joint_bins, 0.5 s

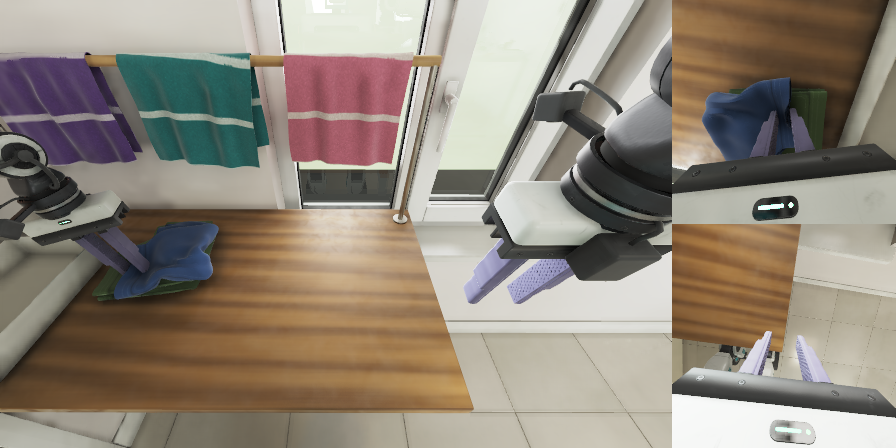R joints 121 57 -93 134 -71 93 -102, 333 -201 193, 17 0 -98, 0 -100 0, 46. L joints 103 67 -110 84 -77 79 -150, 486 420 48, 3 -14 -99, -25 96 -14, 23. Torso joints 272. Base. Head 0 42. Camera 153 0 468, 74 0 -67, 0 -100 0

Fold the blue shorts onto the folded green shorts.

128 128 128 128 128 128 128 92 126 129 130 128 132 125 127 22 128 128 128 128 128 128
